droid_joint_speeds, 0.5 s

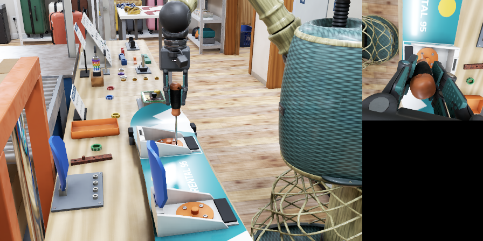R joints 144 9 57 110 141 62 163, 558 129 217, -1 1 -100, 100 -5 -1, 30. Torso joints 454. Base. Camera 570 1203 600, -2 -92 -39, -100 2 0

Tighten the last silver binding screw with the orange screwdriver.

[-0.18, 0.12, 0.23, -0.02, -0.21, 0.21, -0.91, 0.81, 0.001, 0.000, 0.000, 0.000]
